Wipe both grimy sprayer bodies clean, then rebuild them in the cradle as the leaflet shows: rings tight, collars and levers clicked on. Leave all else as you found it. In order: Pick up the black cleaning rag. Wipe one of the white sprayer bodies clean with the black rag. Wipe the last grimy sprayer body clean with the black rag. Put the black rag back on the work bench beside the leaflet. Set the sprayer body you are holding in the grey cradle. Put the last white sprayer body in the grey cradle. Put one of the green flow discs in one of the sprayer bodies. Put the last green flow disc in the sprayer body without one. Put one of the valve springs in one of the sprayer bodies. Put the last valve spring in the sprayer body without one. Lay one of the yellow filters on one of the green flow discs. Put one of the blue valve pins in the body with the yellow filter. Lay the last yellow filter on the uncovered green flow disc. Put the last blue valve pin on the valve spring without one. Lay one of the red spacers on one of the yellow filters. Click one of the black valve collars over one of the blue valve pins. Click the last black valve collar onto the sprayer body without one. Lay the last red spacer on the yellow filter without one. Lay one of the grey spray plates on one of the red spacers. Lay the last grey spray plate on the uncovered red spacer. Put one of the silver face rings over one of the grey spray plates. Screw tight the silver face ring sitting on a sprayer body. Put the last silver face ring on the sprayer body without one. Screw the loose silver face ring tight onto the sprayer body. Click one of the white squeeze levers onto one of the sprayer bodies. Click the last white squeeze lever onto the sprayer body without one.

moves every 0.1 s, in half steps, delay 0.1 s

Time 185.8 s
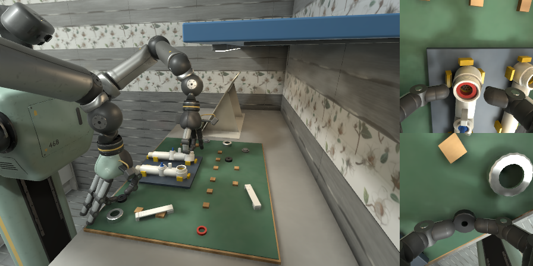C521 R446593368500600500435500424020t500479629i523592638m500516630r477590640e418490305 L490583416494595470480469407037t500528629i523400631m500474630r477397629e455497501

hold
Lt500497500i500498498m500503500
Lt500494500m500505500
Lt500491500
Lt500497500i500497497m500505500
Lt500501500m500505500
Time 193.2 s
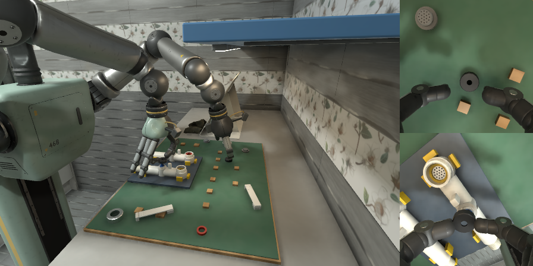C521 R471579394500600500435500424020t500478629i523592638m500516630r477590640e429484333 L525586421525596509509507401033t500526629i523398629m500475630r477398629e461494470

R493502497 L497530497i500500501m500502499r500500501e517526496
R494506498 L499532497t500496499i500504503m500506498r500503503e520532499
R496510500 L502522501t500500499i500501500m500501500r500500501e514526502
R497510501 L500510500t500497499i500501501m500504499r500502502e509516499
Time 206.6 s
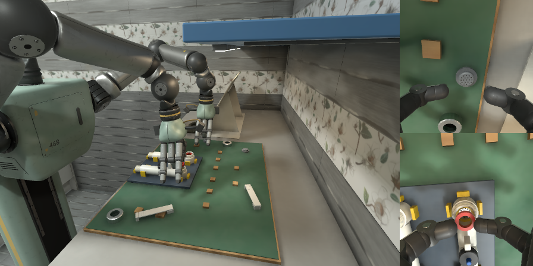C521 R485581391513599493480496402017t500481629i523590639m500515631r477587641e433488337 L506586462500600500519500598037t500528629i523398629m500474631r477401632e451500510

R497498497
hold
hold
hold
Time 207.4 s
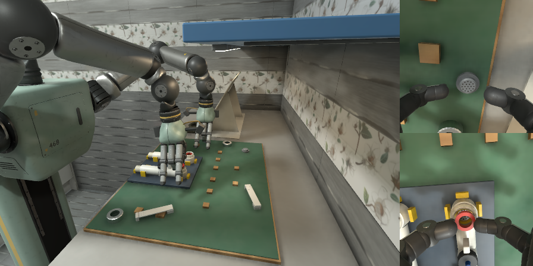C521 R485582391513599493480496402017t500481629i523590639m500515631r477587641e434488337 L506591462500600500519500598037t500528629i523398629m500474631r477401632e453503511

R496504498 L498512499
R496504498
hold
hold
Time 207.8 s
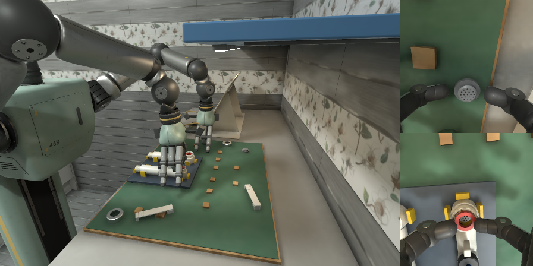C521 R485583391513599493481496402017t500481629i523590639m500516631r477587641e434489337 L506593462500600500519500598037t500528629i523398629m500474631r477401632e453504511

hold
Rt500502500m500497499r500502499 Lt500494500m500504500
Rt500499500m500499500r500501500 Lt500492500m500507500
Rm500501500 Lm500505500
Lt500496500m500505500
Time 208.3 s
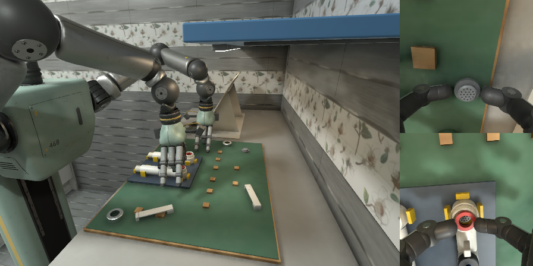C521 R485583391513599493480496402017t500481629i523590639m500515631r477587641e434489337 L506593462500600500519500598026t500522629i523398629m500479631r477401632e453504511

Rt500498500m500502500 Lm500505500
Rt500498500m500503500r500502499 Lt500503499m500502499
Rt500496500m500504500 Lt500501498i500503503m500504497r500499499
Rt500497500 Lt500500498i500505504m500504497r500502502
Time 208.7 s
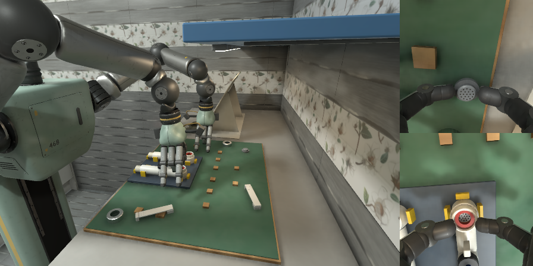C521 R485583391513599493480496402021t500479628i523590639m500518631r477587641e434489337 L506593462500600500519500598024t500523629i523398629m500481631r477401632e453503511

Lt500497498i500506505m500505498r500504503
Ri500503498r500503498 Lt500497499i500506505r500505504
Rt500500501i500506495r500508494 Li500506505r500505504
Ri500505496r500507495 Li500507505m500505499r500506504
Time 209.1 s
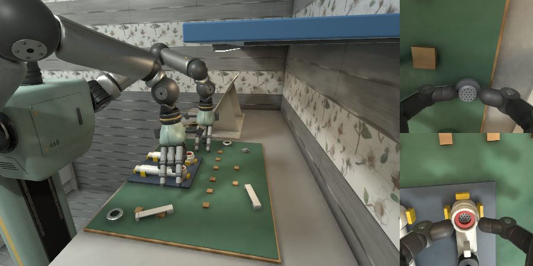C521 R485583391513599493480496402026t500477628i523592638m500520631r477591639e434489337 L506593462500600500519500598023t500523629i523404635m500482629r477404635e453504511

Ri500504497 Lr500505503
R498500499i500511491r500504497 Lt500496499i500507504
Rt500501500i500510491r500505496 Li500507504m500505498r500506504
Ri500507494r500505496
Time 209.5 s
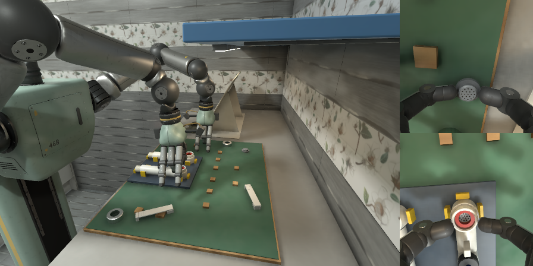C521 R485583391513599493480496402026t500477629i523599632m500520631r477597635e434489337 L506592462500600499519501598023t500523629i523408637m500482630r477407637e453504512

R498496495t500499500m500502500r500504496 L497496501502500501500i500507504r500507504
R495484487t500495500m500505500r500504496 L497476501
R490472472499500497500t500490501i500501499m500509500 L497452492r500506504
R481470436t500491500 L487436458i500504502r500506503e496462468
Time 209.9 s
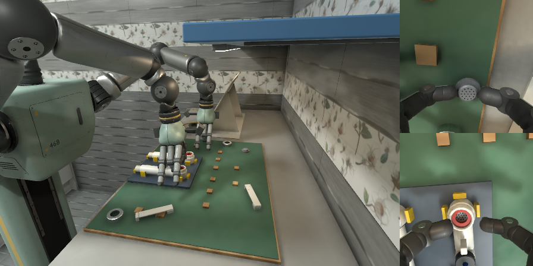C521 R485581388513599493480495402033t500474629i523602630m500525631r477598633e432487334 L506588462500600500519501598023t500523629i523414640m500482630r477413641e452502511

R472474400499500497500t500494500 L476436421e497446445
R468478381499500497500 L468458392e508454432
R470480382497500497500t500499500 L465484380i500502502e522476429
R472482389497500497500 L465500380e527490429
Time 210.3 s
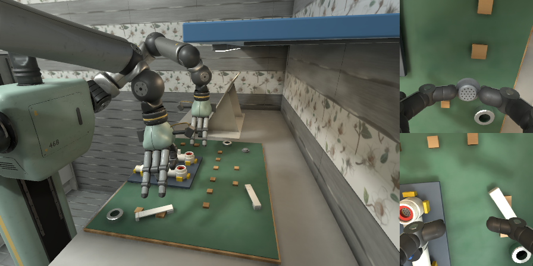C521 R479576364516598492480495402044t500468629i523603629m500529631r477598633e421485315 L499579441500600501519499598023t500523629i523416642m500482630r477418643e453492498

R470482388497500497500 L463502379e525494422
R468480388497500497500 L464498377498500499500e521496416
R468480392497500497500 L463496379e518496412
R474484410 L463496379e516498407
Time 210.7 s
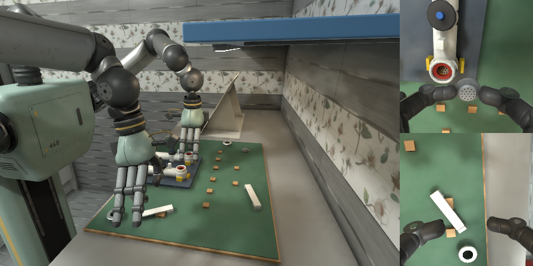C521 R473571340519598490480494402044t500468629i523603629m500530631r477598633e405486297 L492579414500600501519499598022t500523629i523418643m500482630r477418643e458491479

R482488432496502498500 L464496382e511502405
R492492467 L470498404e505506418
L479500431e502506438
L487498462e499502465
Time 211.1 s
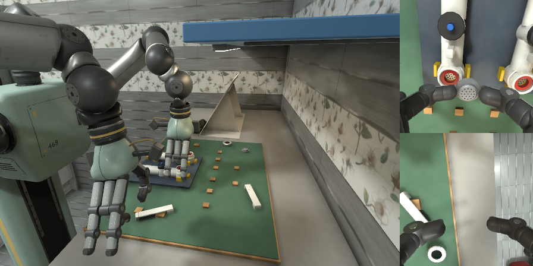C521 R470570330519598489480493402044t500468629i523603629m500530631r477598633e399488292 L485579392500600501519499598022t500523629i523418643m500482630r477418643e459491461

hold
hold
hold
hold
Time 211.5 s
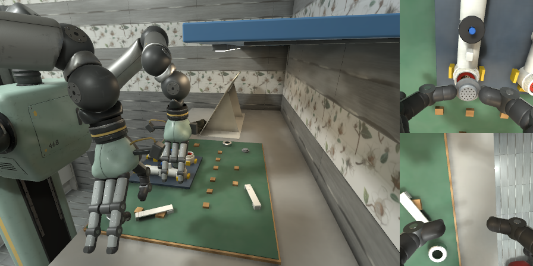C521 R470570330519597489480493402044t500468629i523603629m500530631r477598633e400488292 L485579391500600500519500598022t500523629i523418643m500482630r477418643e459491459

hold
hold
R498498504
L498498504
R498498504
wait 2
L496504500
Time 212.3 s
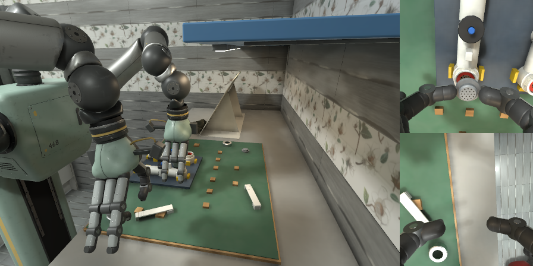C521 R470570331519597489479493402044t500468629i523603629m500530631r477598633e400487292 L485579391500600500519500598022t500523629i523418643m500482630r477418643e459491460

L494510500
L496510500
L497506501
L497504501
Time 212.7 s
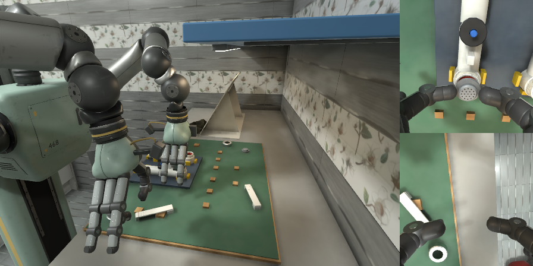C521 R470570331519597489480493402044t500468629i523603629m500530631r477598633e400487292 L484581390500600500519500598022t500523629i523418643m500482630r477418643e460492459

L497504501
L497504501
L498502504
L498500504
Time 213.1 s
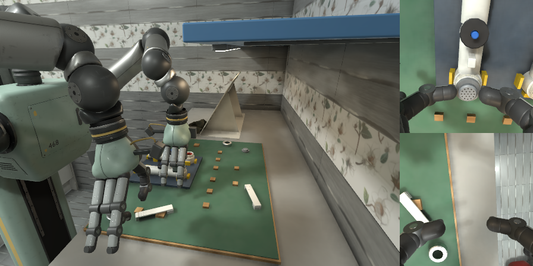C521 R470570331519597489480493402044t500468629i523603629m500530631r477598633e400487292 L484582390500600500519500598022t500523629i523418643m500482630r477418643e460493459

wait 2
Lt500497499
Lt500499500m500502500
Lt500501500m500499500
hold
Lt500502500m500498500
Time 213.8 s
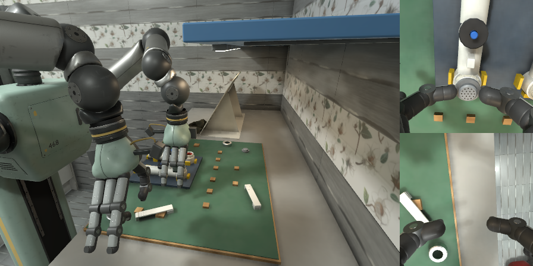C521 R470570331519597489479493402044t500468629i523603629m500530631r477598633e400487292 L484582390500600500519500598023t500523629i523418643m500482630r477418643e460493460

Lt500503500i500492495m500495500r500491495
Li500487492m500495500r500488493
Li500487491m500496500r500487492
Li500488491r500489492
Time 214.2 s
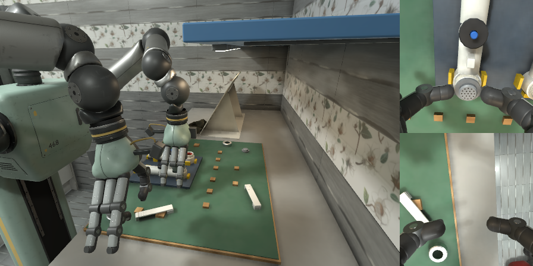C521 R470570331519597489479493402044t500468629i523603629m500530631r477598633e400488292 L484582390500600500519500598030t500525629i523409638m500478630r477410638e460493460

Li500491493r500491493
Lr500493495
hold
Li500499499r500498498
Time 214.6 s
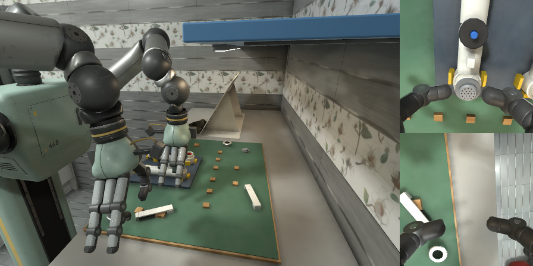C521 R470570331519597489480493402044t500468629i523603629m500530631r477598633e400487292 L484582390500600500519500598032t500526629i523398630m500476631r477398630e460493460

hold
hold
R482510518500480506500 L499480502498508499500t500502500m500497500
R461524536499460513500 L500462504499522497500
R445536549500446517500 L512456513500548494500
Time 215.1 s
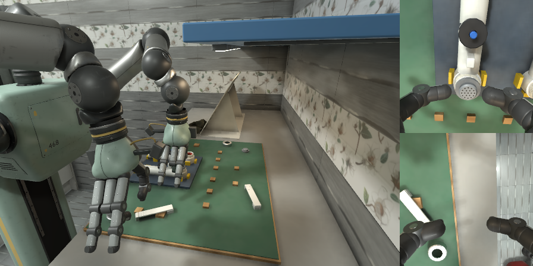C521 R469571332518598490485492401044t500468629i523603629m500530631r477598633e400488292 L484580390500600500521500598033t500526629i523398629m500476631r477398629e460492460

R439540555501438520500e515502506 L526464526501570492500
R440542558502436520500e516502509 L542480539502578490500e478474521
R440542558505436519500e521506506 L553492550502582490500e482480527
R450536549505448515500e520508504 L556498553505584489500e488486525
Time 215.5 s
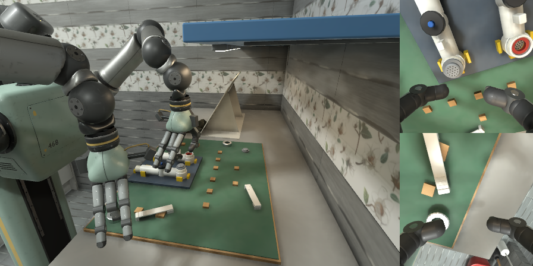C521 R455581345506600497536495407044t500468629i523603629m500530631r477598633e403489293 L491573396507600499569496572036t500528629i523398629m500474631r477398629e454484465

R462524534505466509500 L558498554507584488500e489488521
R480512518503484503500 L555500551509580489500e495496522
L555498551509582489500e506508528
L557498551512582487500e515518532
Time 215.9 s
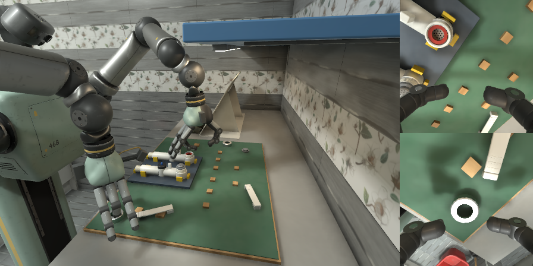C521 R448586351500600500557500418044t500468629i523603629m500530631r477598633e405490293 L504573407514599497598487518036t500528629i523398629m500474631r477398629e453483471

L556500553514582486500e519524534
L555500551516580487500e519526534
L555500551516580487500e517528533
L553500550518580488500e516528530
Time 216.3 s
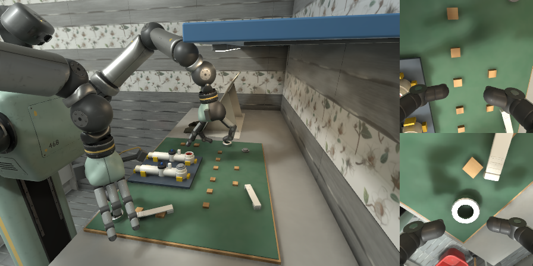C521 R448586351500600500556500417044t500468629i523603629m500530631r477598633e405490293 L516573417520598497591480463036t500528629i523398629m500474631r477398629e456487478

R497498501 L555498551520580489500e513524527
L555498551521580487500e512522524
L555500551521580485500e513528527
L552506547523578486500e512528524
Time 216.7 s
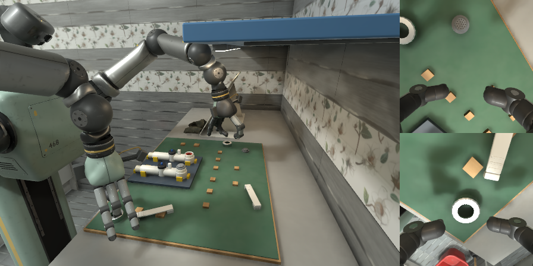C521 R448586351500600500556500417044t500468629i523603629m500530631r477598633e405490293 L531573429528596495544483412036t500528629i523398629m500474631r477398629e459494486

L545512542525578486500e512528522
L534528533527576487500e517538526
L523544522527574487500e515540526
L514550514522560488500e508526516
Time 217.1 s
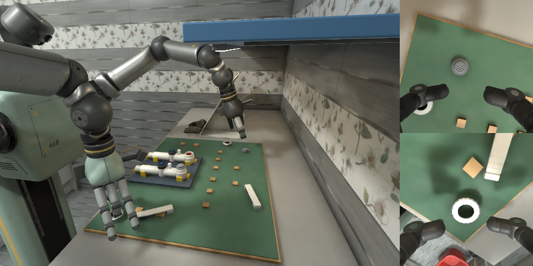C521 R448586351500600500556500417044t500468629i523603629m500530631r477598633e405490293 L540578437535594494486499401036t500528629i523398629m500474631r477398629e462501492

L504542506515542491500
L499522502509522495500
hold
hold
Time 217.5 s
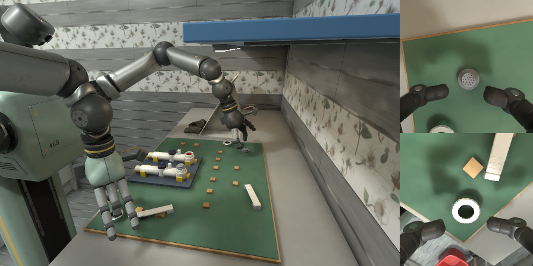C521 R448586351500600500556500417044t500468629i523603629m500530631r477598633e405490293 L542586439538592494460510409036t500528629i523398629m500474631r477398629e462503493

hold
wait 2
L496498498
hold
hold
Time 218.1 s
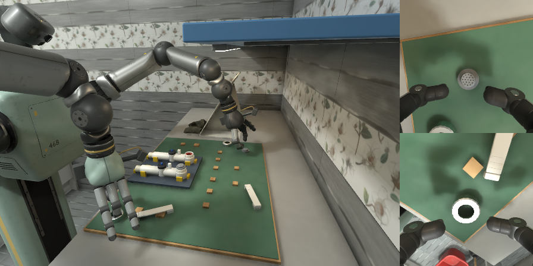C521 R448586351500600500556500417044t500468629i523603629m500530631r477598633e405490293 L542586438538592494460510409036t500528629i523398629m500474631r477398629e462503493

hold
L504514500
L512528498
L510530497
L505522498
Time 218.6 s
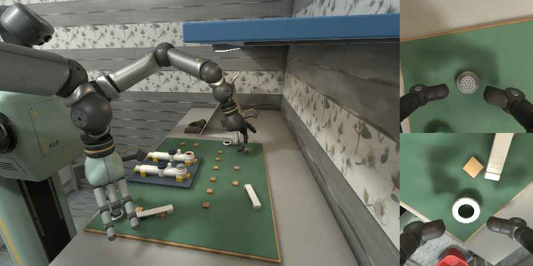C521 R448586351500600500556500417044t500468629i523603629m500530631r477598633e405490293 L543589438538592494461510409036t500528629i523398629m500474631r477398629e463504492

L500512500
hold
hold
hold
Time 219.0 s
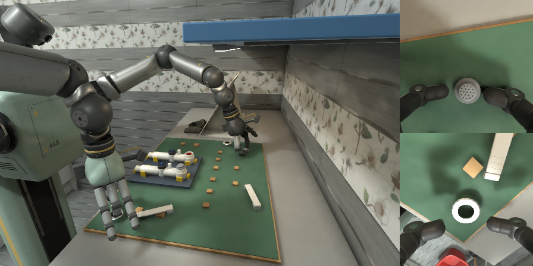C521 R448586351500600500556500417044t500468629i523603629m500530631r477598633e405490293 L544592438538592494461510409036t500528629i523398629m500474631r477398629e464506492

Lt500497500m500502500
Lt500494500m500505500
Lm500509500
Lm500505500
Lm500505500
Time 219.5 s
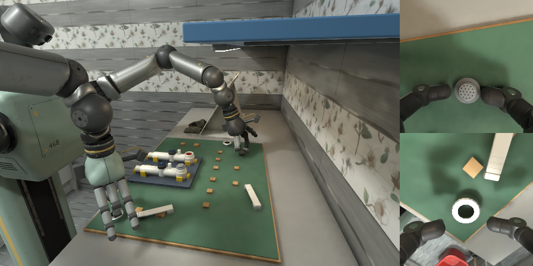C521 R448586351500600500556500417044t500468629i523603629m500530631r477598633e405490293 L544592438538592494461510409026t500523629i523398629m500479631r477398629e464506492

Lt500498500m500504500
Lt500497500
Lt500501499m500502499
Lt500499498i500503503m500505497r500502502
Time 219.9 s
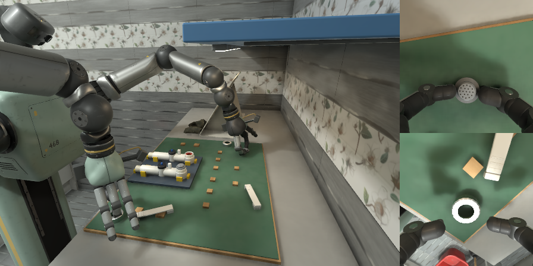C521 R448586351500600500556500417044t500468629i523603629m500530631r477598633e405490293 L544592438538592494461510409022t500522630i523398629m500481631r477398629e464506492

Li500506505m500506497r500505504
Lt500497498m500506497r500506505
Li500506505m500506498r500506505
L498498499t500496499i500506505r500506505
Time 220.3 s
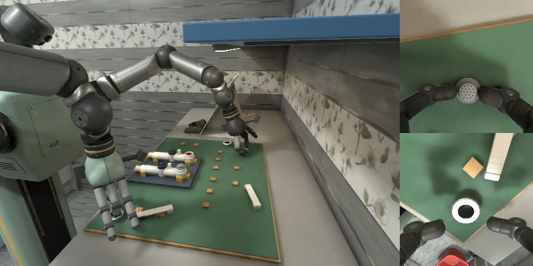C521 R448586351500600500556500417044t500468629i523603629m500530631r477598633e405490293 L544592438538592494461510409022t500523629i523403634m500482631r477402633e464506492

Li500507505r500507505
Li500504503r500507504
L497494501m500506497r500507504
L493478501t500497499i500502501r500507504
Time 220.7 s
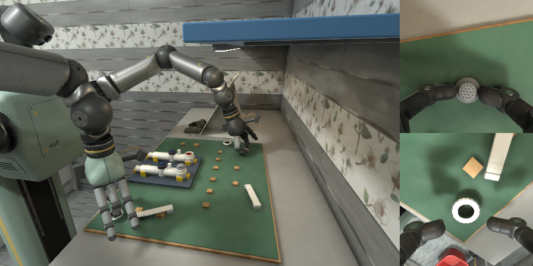C521 R448586351500600500556500417044t500468629i523603629m500530631r477598633e405490293 L544592438538592494461510409022t500522629i523409639m500482631r477410638e464506492

L482460497500498500500i500501501r500505503
L447458481500492500500r500504503
L413468464500486500500i500502501r500503502
L398476454500484500500i500500499
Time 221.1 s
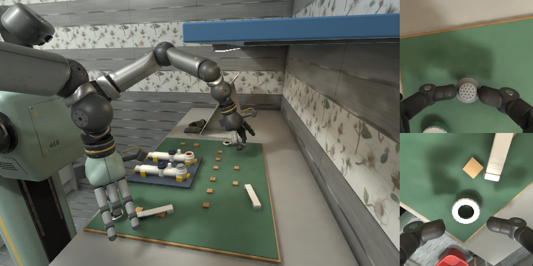C521 R448586351500600500556500417044t500468629i523603629m500530631r477598633e405490293 L536585435539592495464510407022t500522629i523410639m500482631r477416642e461501493

L392482452499486502500e486470486
L392486452499486502500i500502501e488468478
L390486451500486500500i500506504
L391484449500486500500
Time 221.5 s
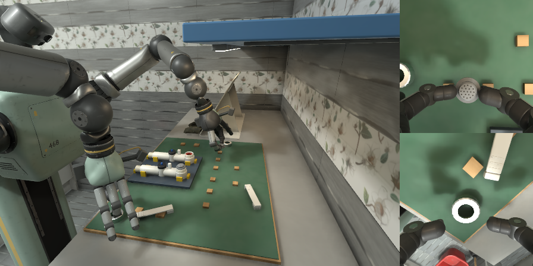C521 R448586351500600500556500417044t500468629i523603629m500530631r477598633e405490293 L516582427539592499474510404022t500522629i523411639m500482631r477417643e458496491

L397486451499486502500e479454450
L413488460499490502500i500501500e477454452
L433490473499492502500e485472463
L463496485
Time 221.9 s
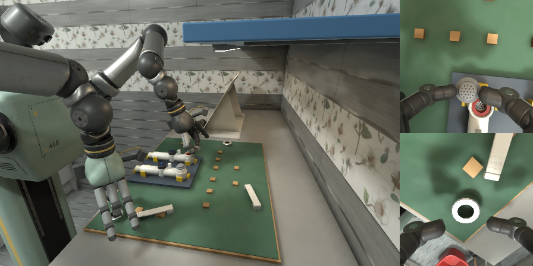C521 R448586351500600500556500417044t500468629i523603629m500530631r477598633e405490293 L492579416539592503484510402022t500522629i523417643m500482631r477417643e454485481

Li500501500
hold
L499498502
R497500501 L497498501
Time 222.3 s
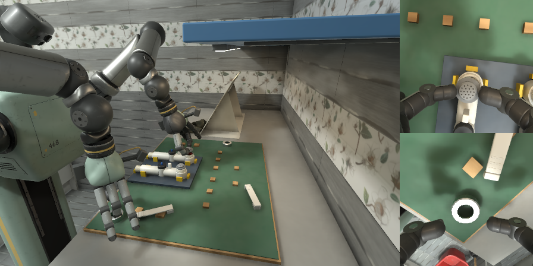C521 R448586351500600500556500417044t500468629i523603629m500530631r477598633e405490293 L490579415538592503485510402022t500522629i523418643m500482631r477417643e453485480

R497514501 L498502499
R500530500 L501508498
R502532501 L501510498
R502524501 L498508499
